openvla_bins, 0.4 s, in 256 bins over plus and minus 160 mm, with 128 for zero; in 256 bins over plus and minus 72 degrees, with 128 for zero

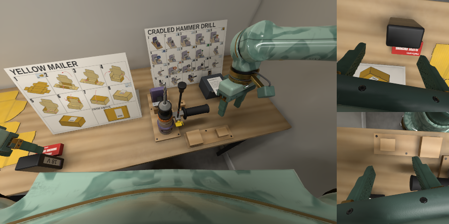R 216 -14 431, 11 67 73, -88 41 -25, 65. L -460 124 384, 1 51 86, -100 8 -3, 90. Base. Camera 554, 0 -51 -86

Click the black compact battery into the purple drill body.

128 128 128 128 128 128 150 116 149 127 127 120 116 208 128 128 128
